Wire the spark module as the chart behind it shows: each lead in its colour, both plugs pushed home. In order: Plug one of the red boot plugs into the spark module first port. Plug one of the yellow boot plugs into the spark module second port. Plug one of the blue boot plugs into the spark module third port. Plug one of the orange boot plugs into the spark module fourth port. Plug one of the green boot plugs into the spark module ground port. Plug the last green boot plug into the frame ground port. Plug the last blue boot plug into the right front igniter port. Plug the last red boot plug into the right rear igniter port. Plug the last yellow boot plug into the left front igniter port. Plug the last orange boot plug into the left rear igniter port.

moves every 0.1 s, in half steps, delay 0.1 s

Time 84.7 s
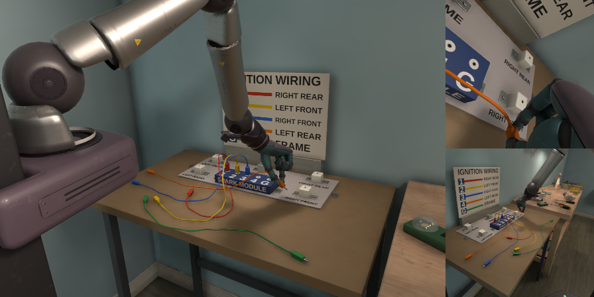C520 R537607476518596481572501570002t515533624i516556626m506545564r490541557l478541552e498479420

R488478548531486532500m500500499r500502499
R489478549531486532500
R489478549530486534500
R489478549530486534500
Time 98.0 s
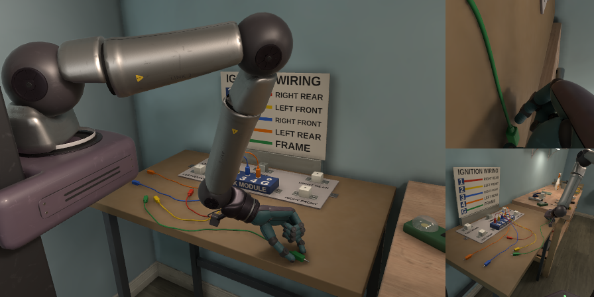C520 R537624411550567445574500568015t515526624i516568625m506544574r490540566l478539560e515508390

Rt500504500i500495500
Rt500504500i500495500
Rt500504500i500495500
Rt500504500i500495500
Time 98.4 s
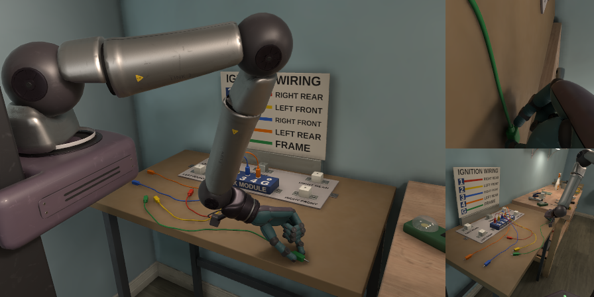C520 R537624411550567445574500568007t515531624i515562626m506544574r490540566l478539560e515508390

Rt500504500i501495500
Rt500501500i500498500
Rt500505498i501494498l501500499
Rt501511496i502489496m500500497r500500497l501500497
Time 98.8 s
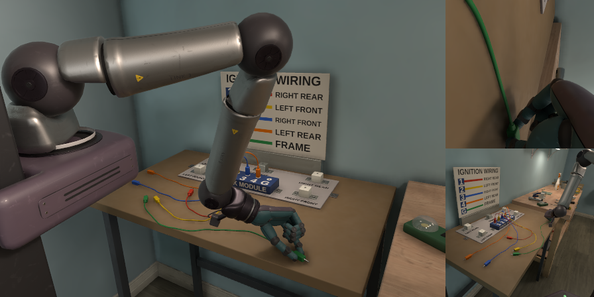C520 R537624411550567445574500568003t515533625i516559626m506544574r490540566l478539560e515508390

R498498499t502516494i503484494
R498490499t502519493i503483492m500500497r500500497
R498480499i503482492m500500497r500500497l501501497e499484492
R499458504505500504500t502519493i503481492m500500497e496456478
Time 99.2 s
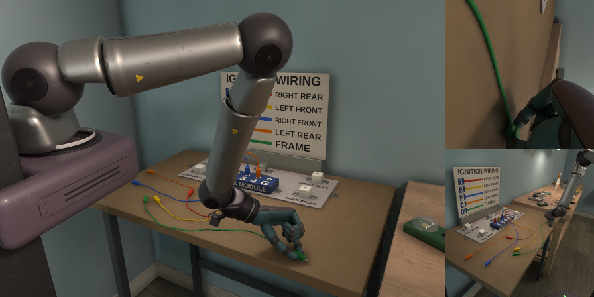C520 R537624411550567445574500568001t515535624i516557625m506544571r490540563l479539557e515507390

R499442512510498510500m500500497r500500497
R501430533520494517500i503482493m500500497r500500497l500500498
R501434553525492523500
R502448573529492528500m500500497r500501497l500500498e479426465
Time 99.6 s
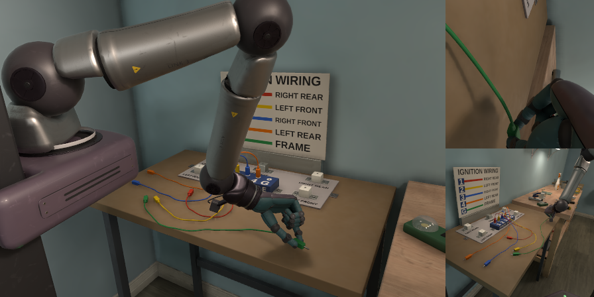C520 R537615413548572450573500569001t515535624i516557625m507544568r490540560l479540554e514497385

R502464586531490529500e483448468
R503474591532490531500m500500497l500501498e487466473
R505478592532490531500e490474480
R505478592531490532500m500501498r499501499e492480484
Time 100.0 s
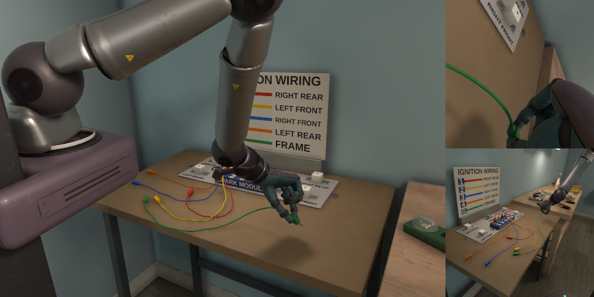C520 R537609428536587466569500573001t515535624i516557625m507544565r490541557l479540552e511486380

R505478592531490532500e494488491
R505478592530490534500t503519493r499502499l500501499e497492498
R506480591530490534500
R505480592530490534500
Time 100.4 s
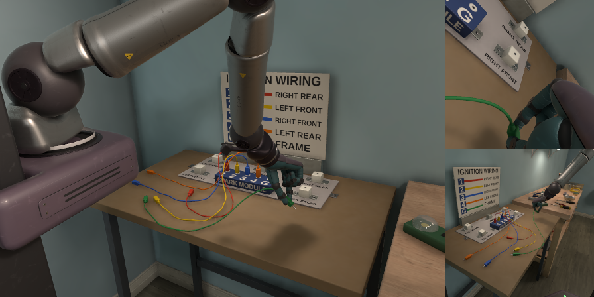C520 R538606446518597485564500576001t515535624i516557625m507545563r490542556l478541551e509483379

R505482592528490533500
R505482592527490534500
R505482592527490534500
R507480593529490535500
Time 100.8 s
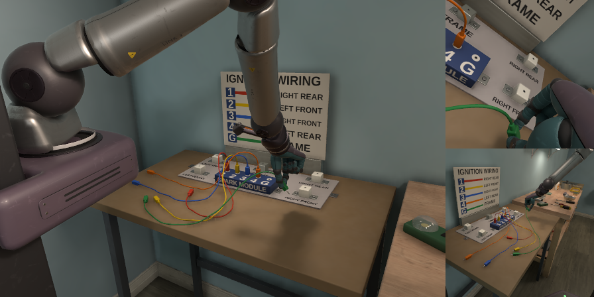C520 R538603463498600502560499580001t515535624i516557625m507545563r490543556l478542551e509483385

R504480594527490534500
R505482592526490536500
R504486594526490536500
R502500590526490536500
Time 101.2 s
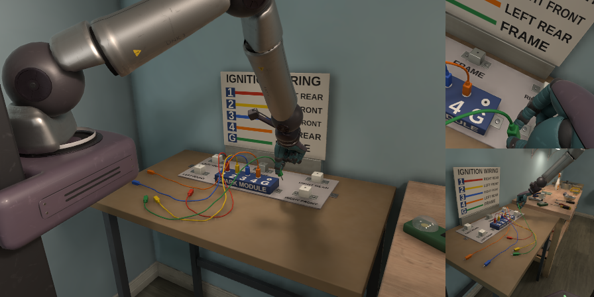C520 R539600481476595518555499584001t515535624i516557625m507545563r490543556l478542551e509485398

R495516583523490536500
R491532560521492535500
R486542539521492532500
R489538519517494524500
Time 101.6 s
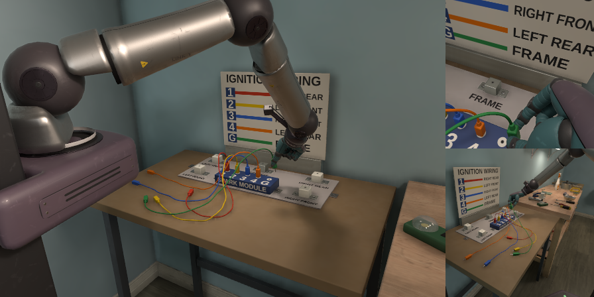C520 R538601496454584528550499587001t515535624i516557625m507545563r490543556l478542551e510498407

R491528506512496518500
R494514501
hold
hold
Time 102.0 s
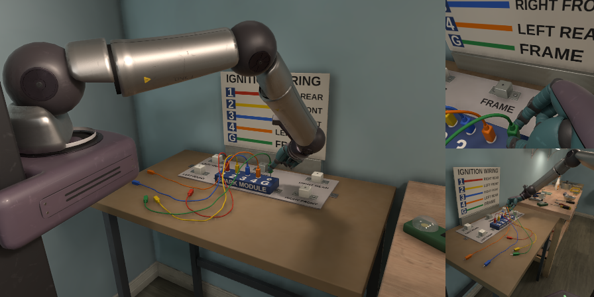C520 R536607499442575533547498588001t515535624i516557625m507545563r490543556l478542551e512510409

hold
hold
R497500500504500498500
R494500501
R493504500504500498500
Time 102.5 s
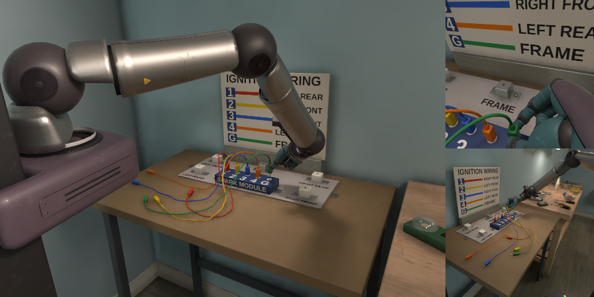C520 R536607499443575534548497588001t515535624i516557625m507545563r490543556l478542551e512511408

R494504501504500498500
R496506499
R497508500
R498508499
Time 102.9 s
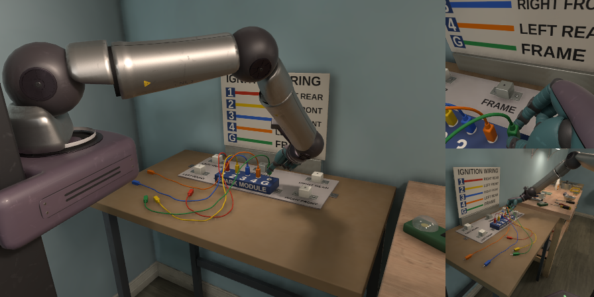C520 R535608499443575535547495588001t515535624i516557625m507545563r490543556l478542551e512512407

R498508499
R497508498
R497508498
hold
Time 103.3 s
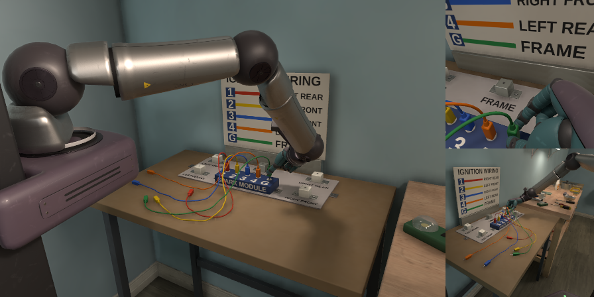C520 R535610499443574535547494588001t515535624i516557625m507545563r490543556l478542551e512514407

R498504499
R498498499
hold
R496498499
